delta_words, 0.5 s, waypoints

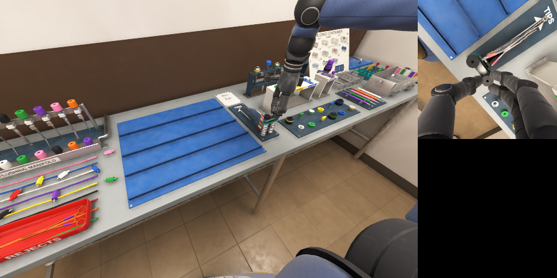R 291 416 593, 0 100 0, 23 0 97, 12, tips 0 -21 176, 15 14 178, -15 13 177. Base. Head -14 44. Camera 536, 0 70 71, 100 0 0

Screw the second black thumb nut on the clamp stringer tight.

R up 5 ccw 10 open 9t500495501i500505500m500505500 B500501500 E501500
